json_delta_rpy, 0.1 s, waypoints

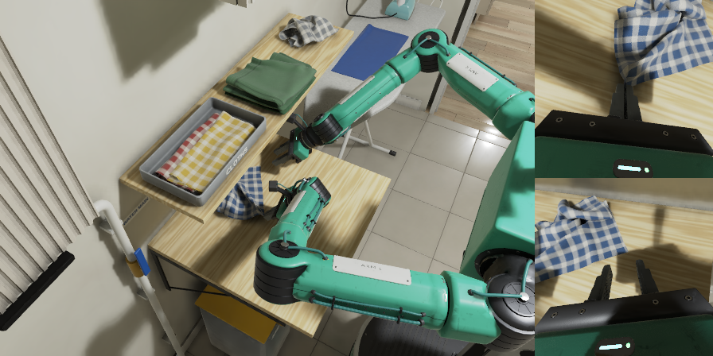R 739 -131 63, 65 28 -70, 40 -92 0, 38. L 656 71 38, 61 10 -79, 15 -99 -1, 2. Base. Camera 285 716 1110, 32 -55 -77, -87 -50 -1

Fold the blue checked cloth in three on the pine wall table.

{"right": {"position": {"x": 23.4, "y": 9.5, "z": -14.7}, "rotation": {"roll": 0.0, "pitch": 0.1, "yaw": 4.6}}, "left": {"position": {"x": 1.1, "y": -2.8, "z": 0.1}, "rotation": {"roll": 0.0, "pitch": 0.0, "yaw": 0.2}, "grip": 0.00}, "base": {"forward": 0.0, "left": -0.1, "turn_left": 0.0}}
